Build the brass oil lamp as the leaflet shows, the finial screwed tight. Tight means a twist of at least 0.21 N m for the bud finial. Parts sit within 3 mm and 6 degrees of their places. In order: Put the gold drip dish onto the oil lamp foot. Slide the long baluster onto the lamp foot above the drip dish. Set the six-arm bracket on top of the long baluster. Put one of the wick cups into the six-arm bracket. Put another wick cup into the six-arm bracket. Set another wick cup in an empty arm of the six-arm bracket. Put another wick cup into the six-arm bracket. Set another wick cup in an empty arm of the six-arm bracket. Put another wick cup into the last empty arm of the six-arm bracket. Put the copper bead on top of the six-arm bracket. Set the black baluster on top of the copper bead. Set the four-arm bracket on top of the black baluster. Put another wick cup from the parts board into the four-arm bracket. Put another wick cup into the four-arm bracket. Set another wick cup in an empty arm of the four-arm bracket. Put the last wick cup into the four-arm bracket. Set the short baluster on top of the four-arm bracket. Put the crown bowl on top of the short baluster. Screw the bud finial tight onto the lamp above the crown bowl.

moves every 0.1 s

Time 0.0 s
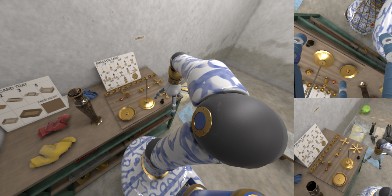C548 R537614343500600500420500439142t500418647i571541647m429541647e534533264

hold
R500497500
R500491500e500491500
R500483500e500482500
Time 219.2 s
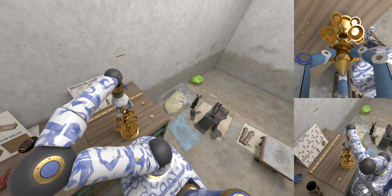C548 R469626334499600500582500443031t500476646i521511645m480511645e456561254

R500499500501443500500t500498501i501502501
R500500500501443500500t500498501i501502501
R500500500500444500500m499501501e532473502
R500499500500444500500i501500500
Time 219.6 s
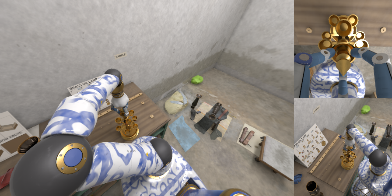C548 R469627334499600500599501514035t500474647i522513647m478513646e469548255

R500499500500444500500i501500500
R501499500500444500500e537478509
R500500500500444500500
R499500500500444500500
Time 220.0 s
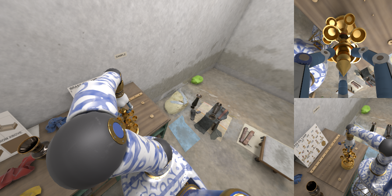C548 R469626334500600499555501584036t500474647i523513647m477513647e486538259

R500499500500443500500e535485515
R501499500500444500500
R500500500500444500500
R500500500500444500500e522494512
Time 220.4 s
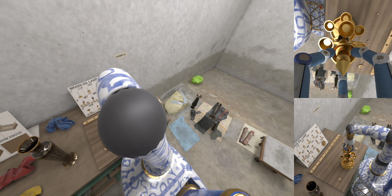C548 R469626334500600500462500593036t500474647i523513647m477513647e500532266

R500500500500444500500
R500500500500444500500
R500500500500444500500
R500500500500444500500e506499504
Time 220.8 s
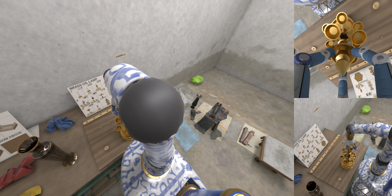C548 R469627334500600500406500533036t500474647i523513647m477513647e507531270

R500500500500444500500
R500500500500444500500
R500500500500444500500t500503500i498499500m503498500
R500499500500444500500t500505500i496498500m505497500
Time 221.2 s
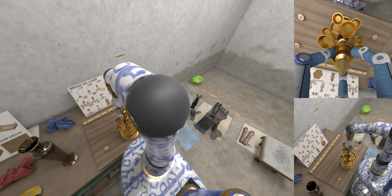C548 R469627334500600500408500460035t500475647i522513647m478513647e509531272

R500499500500446500500t500505500i496498500m505497500
R501500500500455500500t500504500i496498500m504498500
R500500500500470500500t500504499i495497499m505497498
R500500500500495500500t500510496i487492494m514492493
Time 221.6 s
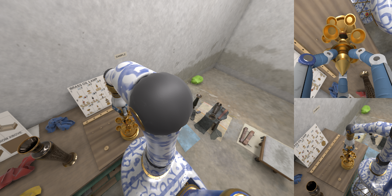C548 R469627334500600500452500412024t500480647i517510646m483509647e510530273

R500500500500519500500t500516492i481489488m520488487e496500496
R500499500500538500500t500512494i486492492m515492492
R500499500500551500500t500510495i488494493m512492493
R500499500500556500500t500511495i486493493m513491493
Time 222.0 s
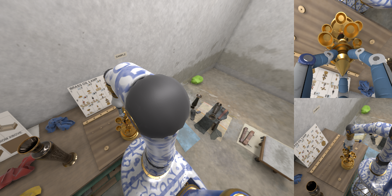C548 R469627334500600500411500455021t500481646i517509646m485510646e509531272

R500499499500557500500t500513494i485492492m514490492
R500499499500556500500t500514494i483491491m515489491e494501495
R501499499500557500500
R500499499500557500500i484492491
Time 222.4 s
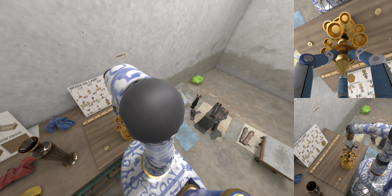C548 R469627334500600500408500538021t500481646i516510645m485510646e507531270

R500499499500557500500t500512494i485492492e491501495
R500499499499556500500i486492492m514489491e487502493
R500499499499556500500t500511495i487492493m514490492
R500499499500557500500m513489492
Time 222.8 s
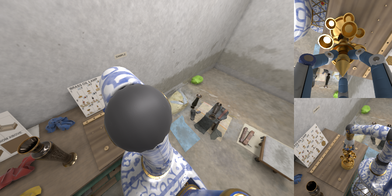C548 R469627334500600499468501595021t500481646i516510646m484510646e502532267

R500499499500557500500m514489492e475507485
R500499499500556500500
R500499499500557500500
R500499499500557500500e463517482
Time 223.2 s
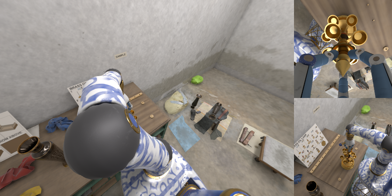C548 R469627334500600499550501587021t500481646i517510646m485510646e491536261

R500499499500556500500
R500499499500556500500
R500499499500557500500t500510495m512489492e460525488
R499499499500557500500
